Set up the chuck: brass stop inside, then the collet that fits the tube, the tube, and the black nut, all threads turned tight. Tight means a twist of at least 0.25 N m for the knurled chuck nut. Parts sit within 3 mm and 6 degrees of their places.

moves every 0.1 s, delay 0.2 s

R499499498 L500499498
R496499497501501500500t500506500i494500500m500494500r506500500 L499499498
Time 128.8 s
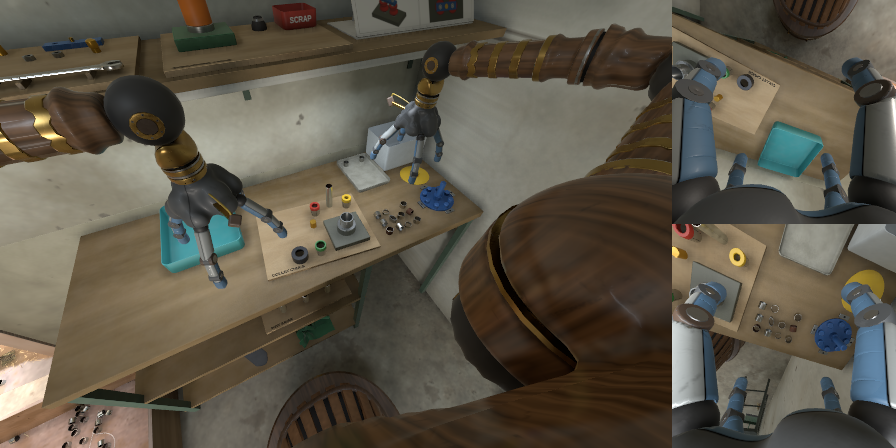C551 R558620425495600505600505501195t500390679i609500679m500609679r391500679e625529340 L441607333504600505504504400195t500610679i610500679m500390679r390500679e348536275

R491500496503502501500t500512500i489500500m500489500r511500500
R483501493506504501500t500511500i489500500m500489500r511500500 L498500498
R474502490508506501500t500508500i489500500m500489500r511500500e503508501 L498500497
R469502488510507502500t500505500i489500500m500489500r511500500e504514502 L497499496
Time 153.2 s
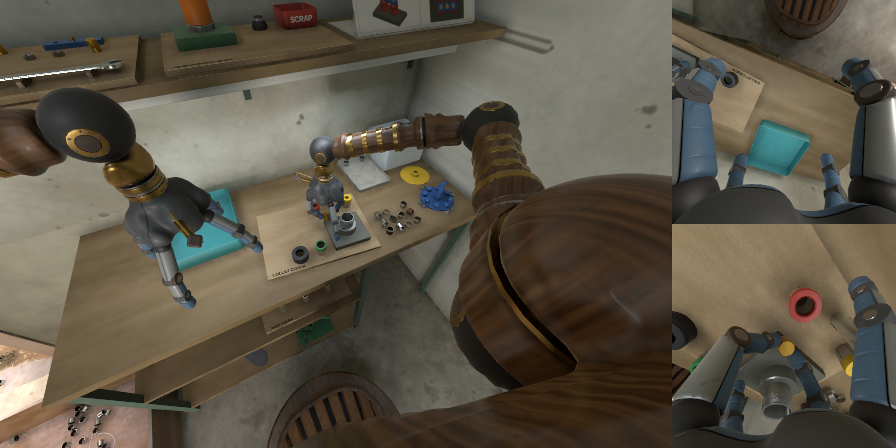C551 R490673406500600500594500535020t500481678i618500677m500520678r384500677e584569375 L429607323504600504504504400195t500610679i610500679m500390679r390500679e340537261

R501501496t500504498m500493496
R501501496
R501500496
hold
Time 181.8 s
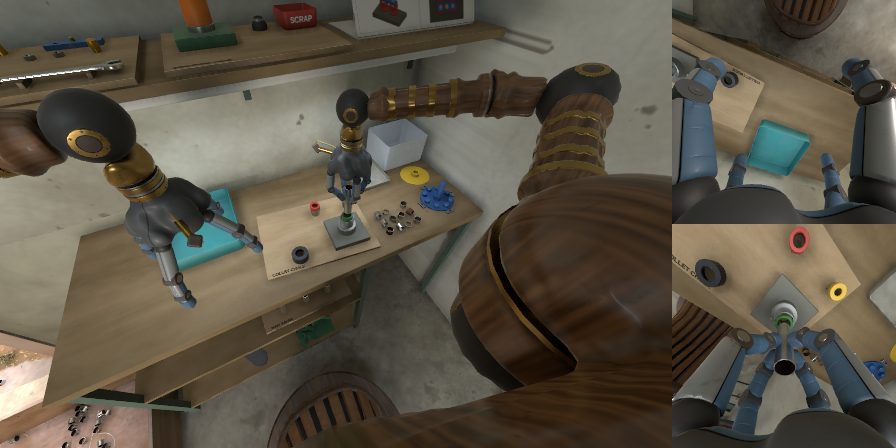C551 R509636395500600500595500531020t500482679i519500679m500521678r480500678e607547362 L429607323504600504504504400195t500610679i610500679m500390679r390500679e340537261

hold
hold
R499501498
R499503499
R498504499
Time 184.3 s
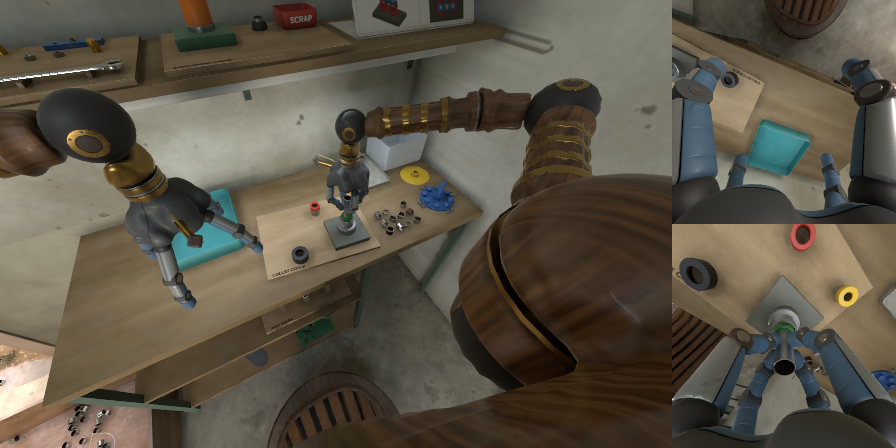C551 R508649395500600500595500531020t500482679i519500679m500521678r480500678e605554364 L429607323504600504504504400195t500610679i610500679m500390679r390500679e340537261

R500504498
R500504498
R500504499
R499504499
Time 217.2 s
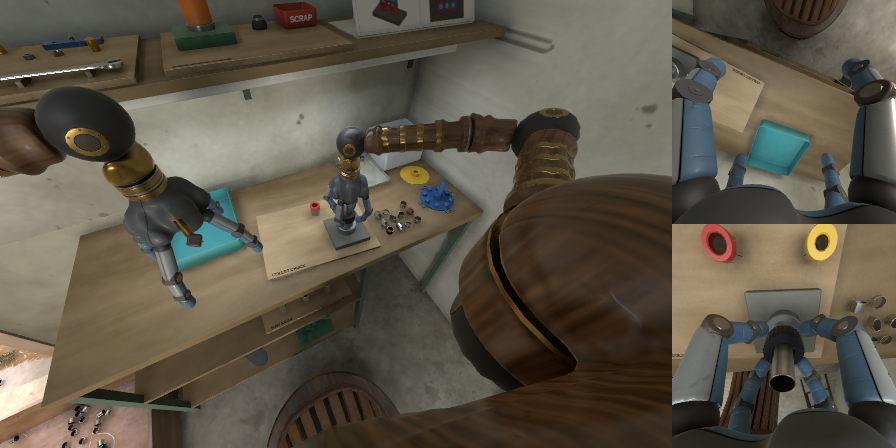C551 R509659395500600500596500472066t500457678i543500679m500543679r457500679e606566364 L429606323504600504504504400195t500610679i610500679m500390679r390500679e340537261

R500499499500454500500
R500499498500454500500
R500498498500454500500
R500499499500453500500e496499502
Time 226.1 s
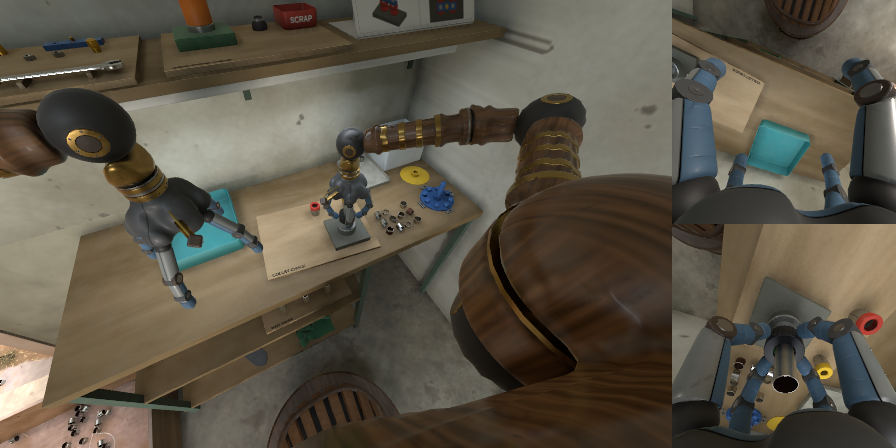C551 R509660395500600500492500600056t500462679i538500680m500538679r462500679e605560365 L429607323504600504504504400195t500610679i610500679m500390679r390500679e340538261

R500500498500500500500t500517492i473499487m501474488r524500488
Rt500518491i471499486m501471486r527500487
Rt500519491i470499485m501470485r528500486
R500498498500506500500t500524487i463499479m501463479r535500480
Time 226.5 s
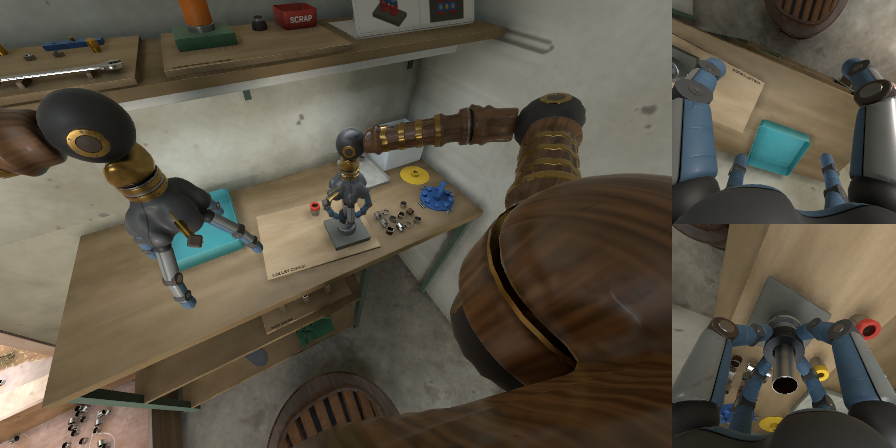C551 R509660395500600500490500600052t500464678i536501678m499536678r464500678e605560365 L429607323504600504504504400195t500610679i610500679m500390679r390500679e340538261

R500498498500517500500t500525486i460499477m501461477r537500479e499506501
R500498498500528500500
R500498498500538500500t500526486i459500476m500460476r537500478
R500498498500544500500i458500475m500459475r538500477
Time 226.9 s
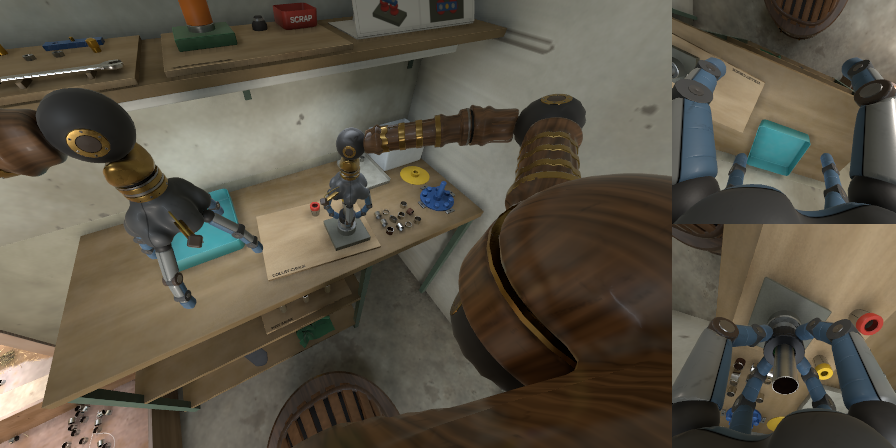C551 R509660395500600500508500600051t500465677i535500678m500536678r465500678e605562365 L429607323504600504504504400195t500610679i610500679m500390679r390500679e340538261

R500498499500546500500
R500498499500547500500
R500498499500547500500e499508501
R500498498500546500500
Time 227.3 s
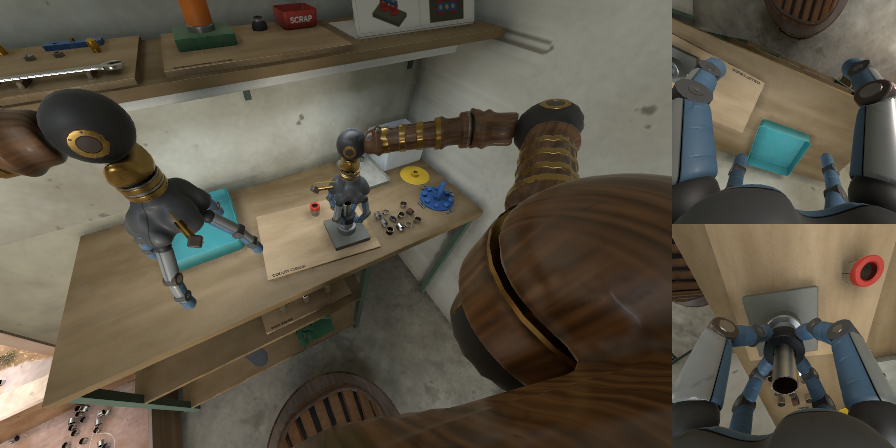C551 R509660395500600500568500574051t500465677i535500678m500535678r465500677e606563365 L429607323504600504504504400195t500610679i610500679m500390679r390500679e340538261

R500498498500545500500
R500498499500545500500
R500498499500543500500
R500498498500539500500
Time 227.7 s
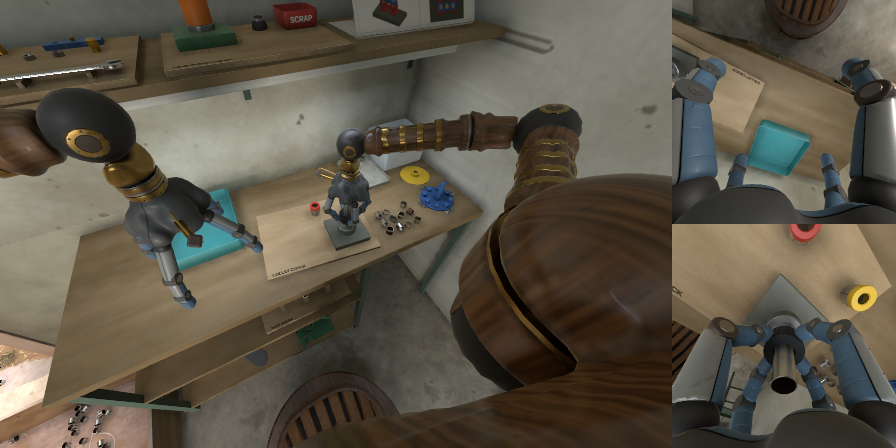C551 R509660395500600500600500503051t500465677i535500678m500535678r465500677e606566364 L429607323504600504504504400195t500610679i610500679m500390679r390500679e340538261

R500498498500533500500e500508500
R500498498500527500500
R500498498500523500500
R500498498500521500500
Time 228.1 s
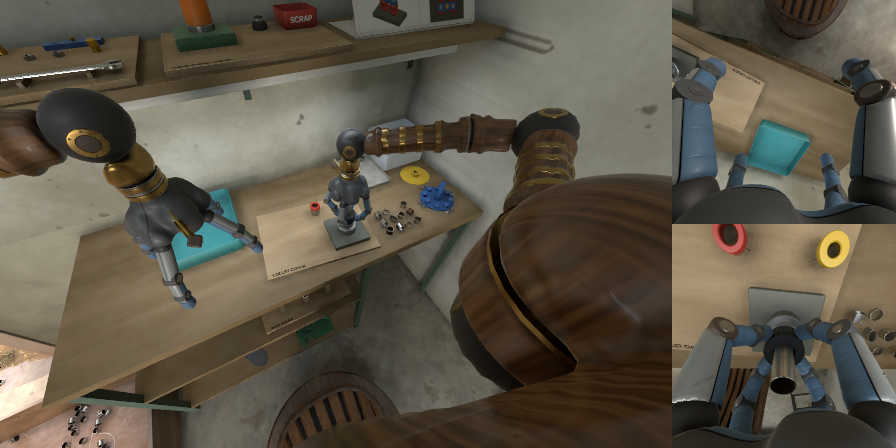C551 R509661395500600500588500453051t500465677i535500678m500535678r465500677e607568364 L429607323504600504504504400195t500610679i610500679m500390679r390500679e340538261

R500498498500520500500
R500498498500519500500
R500498498500519500500
R500498498500520500500
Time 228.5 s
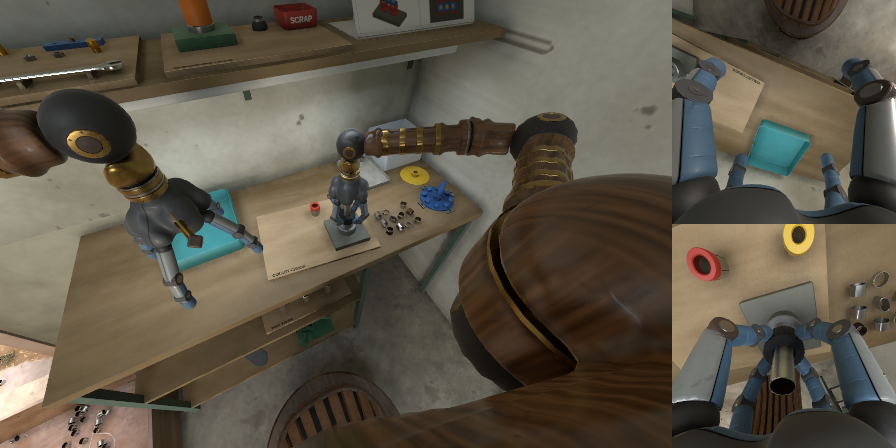C551 R509661395500600500572500431051t500465677i535500678m500535678r465500677e607569364 L429607323504600504504504400195t500610679i610500679m500390679r390500679e340538261

R500498498500520500500
R500498498500520500500
R500498499500520500500
R500498499500520500500t500527485i458502475r538498477
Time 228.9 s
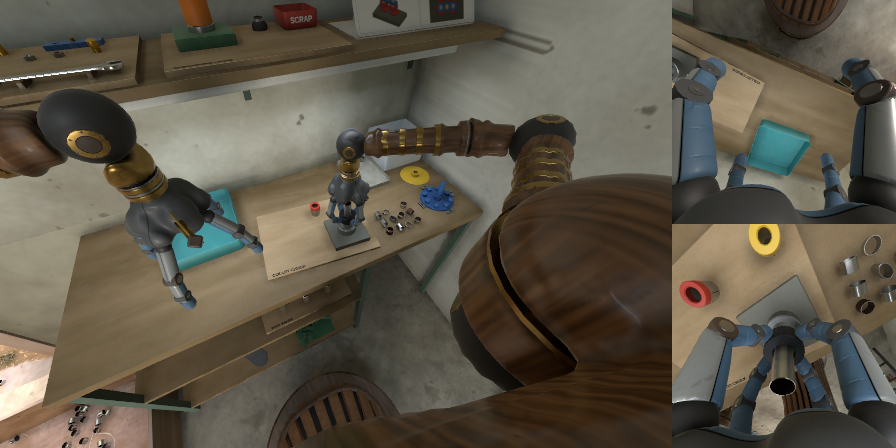C551 R509661395500600500548500412051t500465677i535500678m500535678r465500677e607570364 L429607323504600504504504400195t500610679i610500679m500390679r390500679e340538261

R500498498500520500500
R500498498500520500500
R500498498500520500500
R500498498500520500500i458503475m498459475
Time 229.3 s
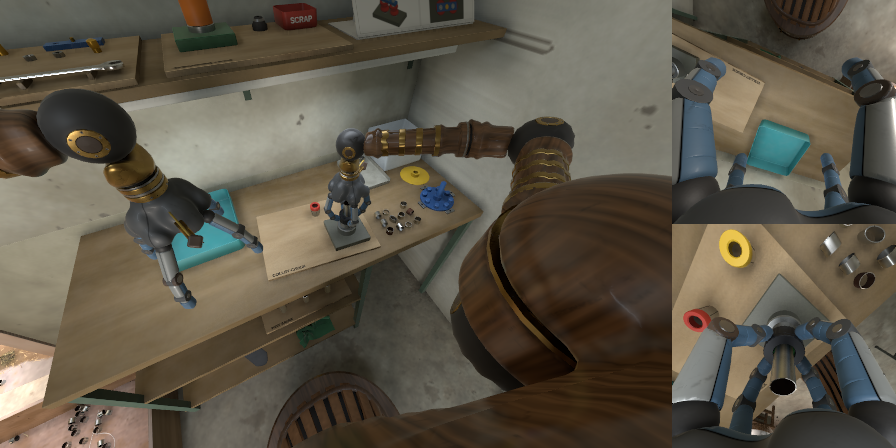C551 R509661395500600500520500402051t500465677i536499678m501535678r465501677e607572364 L429607323504600504504504400195t500610679i610500679m500390679r390500679e340538261

R500498498500521500500r538497477e499509500
R501498498500521500500i458504475m497459475r538496477
R501498498500521500500
R500498498500521500500
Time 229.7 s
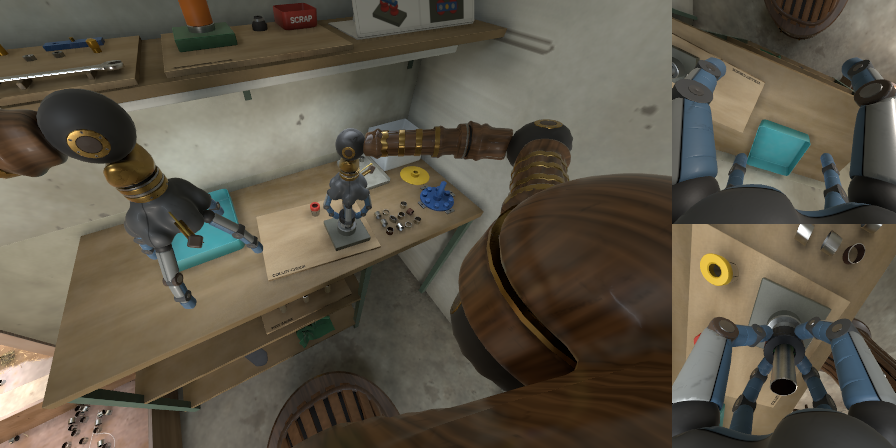C551 R509661395500600500490500400051t500465677i536499678m502535678r466502677e607574363 L429607323504600504504504400195t500610679i610500679m500390679r390500679e340538261

R500498498500516500500
R501498498500511501500i458506475m495459476r537494478
R501498498500509501500
R501498498500508500500
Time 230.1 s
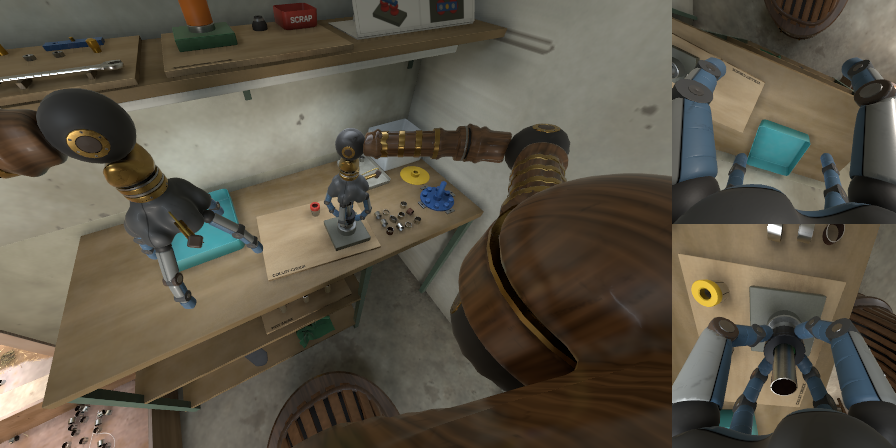C551 R509661395500600500467500406051t500465677i536498678m503535678r466502677e607575363 L429607323504600504504504400195t500610679i610500679m500390679r390500679e340538261

R500498498500508500500i458508475m494460476r537493478
R500498498500509500500
R500498498501509500500
R500498498501509500500
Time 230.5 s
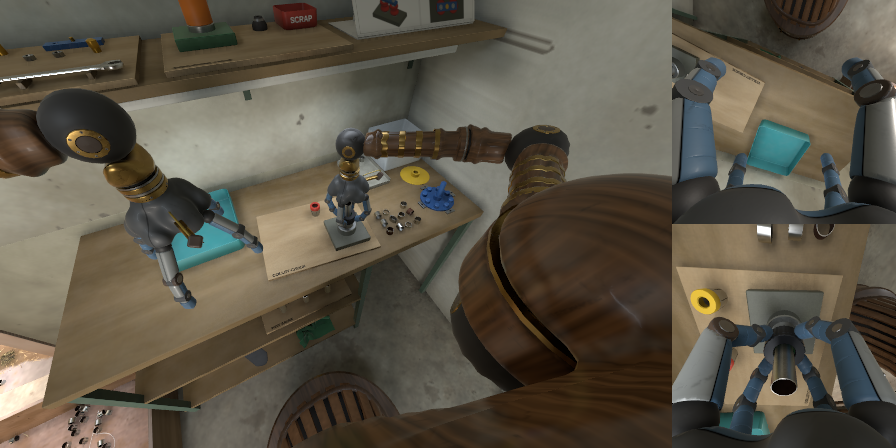C551 R509661395500600500458500409051t500465677i536498678m503535678r466502677e607575363 L429607323504600504504504400195t500610679i610500679m500390679r390500679e340538261

R501498498500509501500i458509475m493460476r537492478
R501498498500509501500
R500498498500510500500
R500498498500511500500t501526486i459510475m492460476r537490478
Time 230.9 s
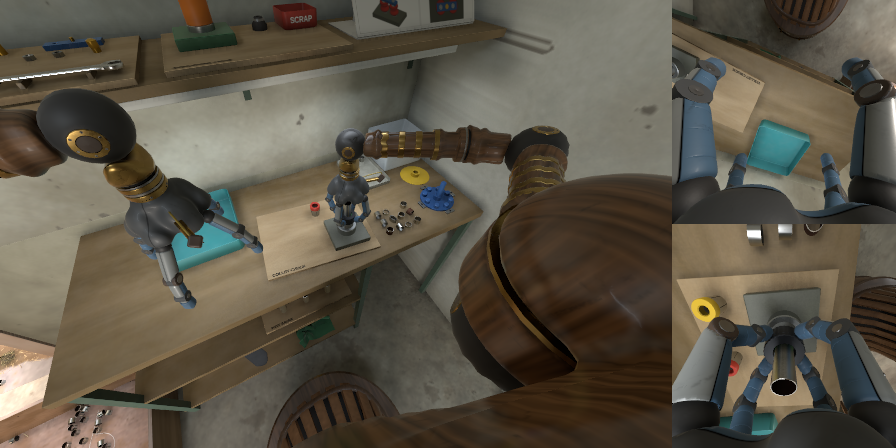C551 R509661395500600500449500414051t500465677i536498678m503535678r466502677e608576363 L429607323504600504504504400195t500610679i610500679m500390679r390500679e340538261

R500498498500516500500
R500499498500497500500
hold
hold
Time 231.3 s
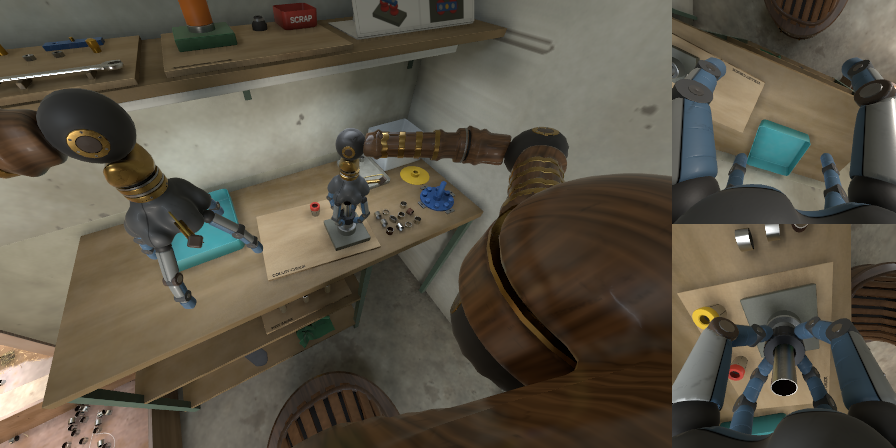C551 R509661395501600500444500417051t500465677i535500678m501535678r465501677e607576363 L429607323504600504504504400195t500610679i610500679m500390679r390500679e340538261

R499499499
hold
R499499499500504500500
R499499499500506500500
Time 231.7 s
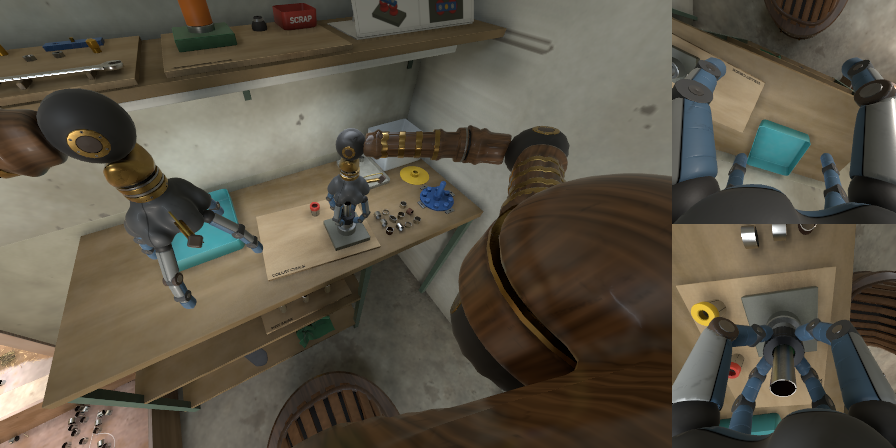C551 R509661395500600500447500415051t500465677i535501678m499535678r464500678e607576363 L429607323504600504504504400195t500610679i610500679m500390679r390500679e340538261

R499499499501508500500
R499499499501509500500
R499499499500509500500
R499499499500510500500t501526486i460511476r538490477
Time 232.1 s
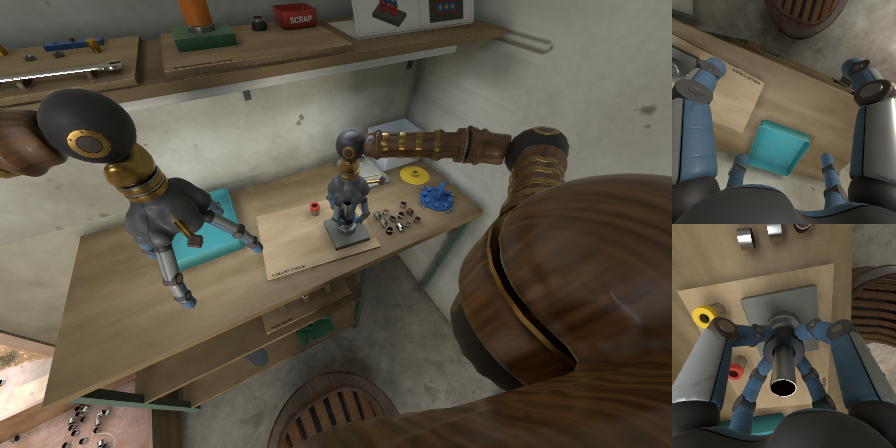C551 R509661395500600500441501419051t500465677i535499678m501535678r465501677e607576363 L429607323504600504504504400195t500610679i610500679m500390679r390500679e340538261

R500499498500499500500
R500499498t501526486i459513475m490460476r537488477
hold
hold
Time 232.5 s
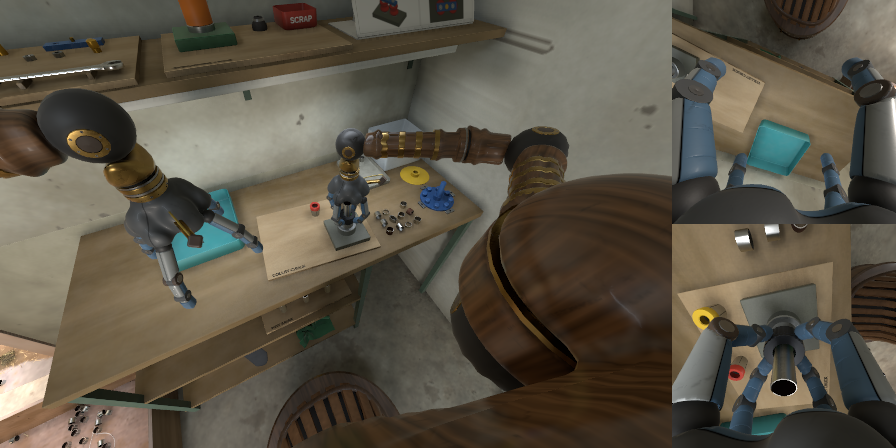C551 R509661395500600500443500418051t500465677i535500678m501535678r465501677e607576363 L429607323504600504504504400195t500610679i610500679m500390679r390500679e340538261

hold
Rt501518491i472504486m496472486r526496487
Rt500504499i493502498m499493498r507498498
Rt500499500i501500500m500501500r499500500
Rt500499500i501501500
Rt500499499i501501499m499501499r499499499
Rt500498500i501501500m499502500r498499500
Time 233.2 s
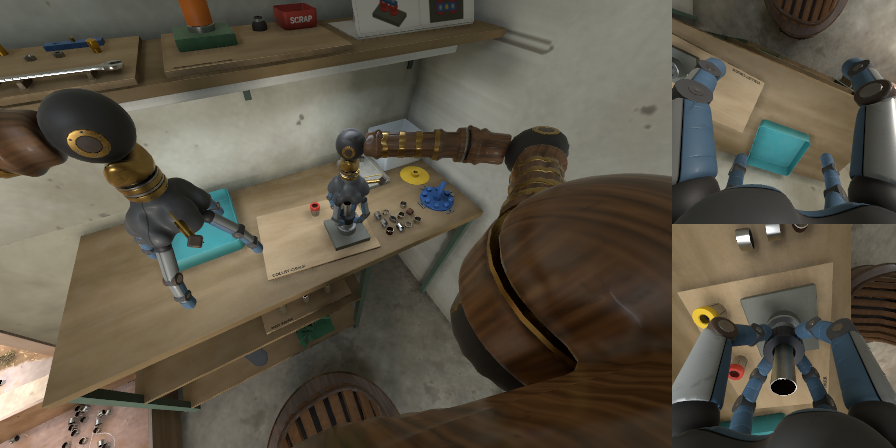C551 R509660395500600500441500419055t500463678i537498679m502537679r463502678e607576363 L429607323504600504504504400195t500610679i610500679m500390679r390500679e340538261

Rt500497500i503501500m499503500r497499500
Ri503501500m499503500r497499500
Rt500499500i504501500m500503500
Rt500499500m499503500r498500500
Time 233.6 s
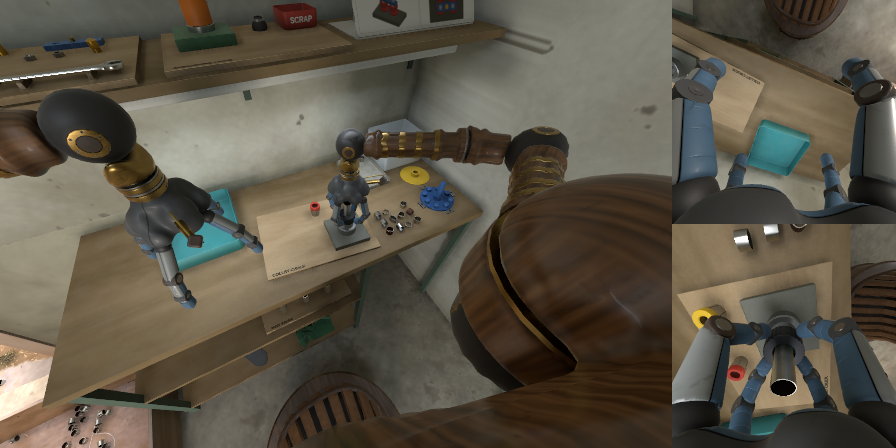C551 R509661395500600500440500420060t500460678i540499679m501539678r461501678e607576363 L429607323504600504504504400195t500610679i610500679m500390679r390500679e340538261

R500497499t500495501i505500500m499505501r495500501
R500492499t500489501i510500500m499510501r489500501
R499485499t500485501i514500500m500515500r485500501
R499474498501499500500t500483500i517500500m500518500r482500500
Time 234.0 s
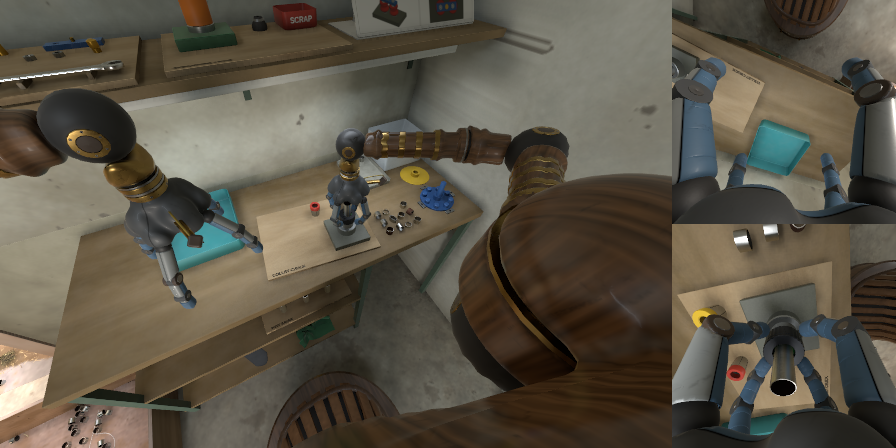C551 R509659395500600500440500420072t500454679i546500679m500545679r455500678e608575363 L429607323504600504504504400195t500610679i610500679m500390679r390500679e340538261

R500464498503498500500t500483500i518500500m500518500r482500500
R500459497508496500500t500487500i514500500m500514500r486500500
R501459497512495501500
R504464497512494501500
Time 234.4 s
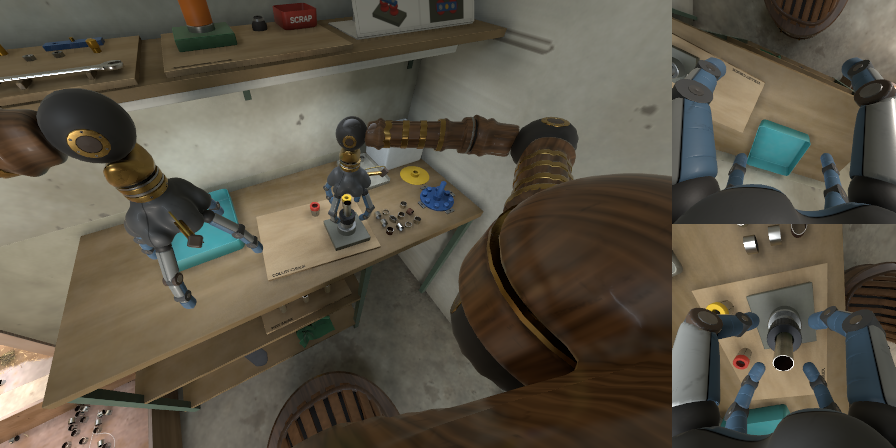C551 R509648395500600504442503419109t500435679i564500679m500564679r436500679e609567362 L429607323504600504504504400195t500610679i610500679m500390679r390500679e340538261

R509470497511494500500
R516476497511495500500
R524481496511495500500
R532486495513494500500
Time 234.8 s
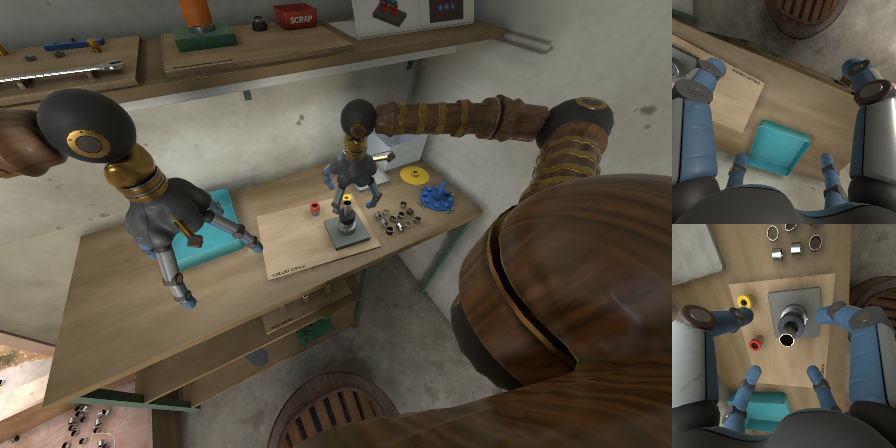C551 R513632395498597524450520416119t500430679i569500679m500569679r431500679e617557357 L429607323504600504504504400195t500610679i610500679m500390679r390500679e340538261

R537490494514494499500
R535493494513494499500
R529496495511495499500
R519498496507497499500
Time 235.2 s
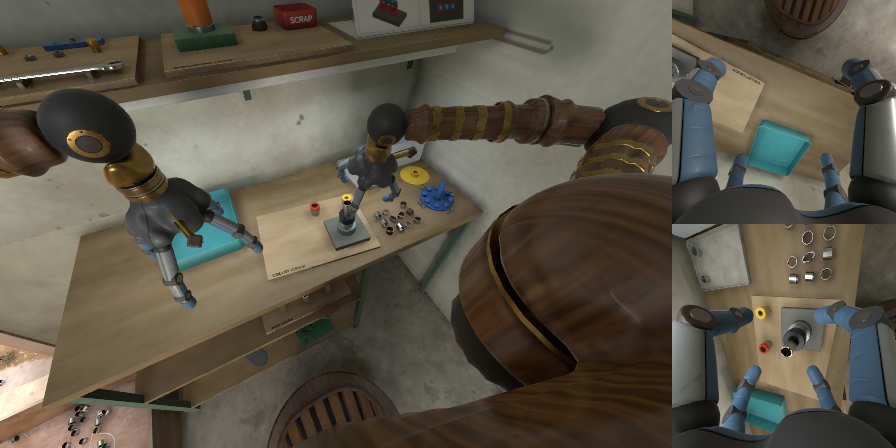C551 R528627394496590543458537417120t500430679i569500679m500569679r431500679e632555341 L429607323504600504504504400195t500610679i610500679m500390679r390500679e340538261

R510499498504499499500
hold
R500499499
R500499498500500500500
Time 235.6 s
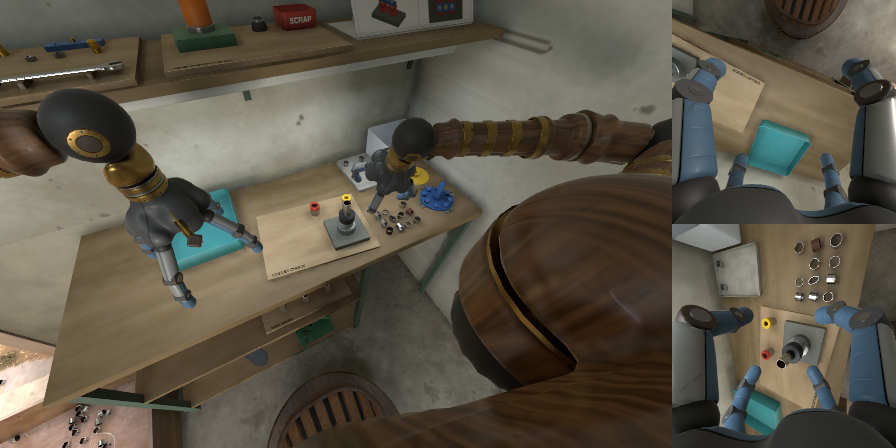C551 R533626393495587549461544419120t500430679i569500679m500569679r431500679e637555334 L429607323504600504504504400195t500610679i610500679m500390679r390500679e340538261

hold
hold
hold
hold
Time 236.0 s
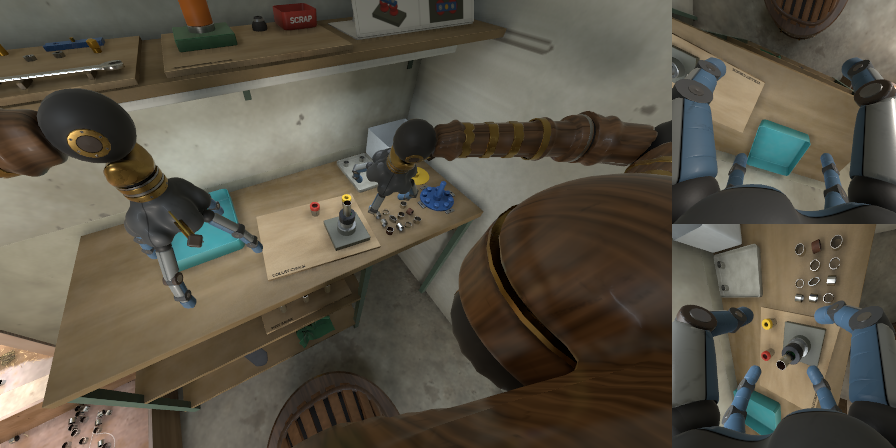C551 R534626393495587549461544419120t500430679i569500679m500569679r431500679e638555334 L429607323504600504504504400195t500610679i610500679m500390679r390500679e340538261

hold
hold
hold
hold
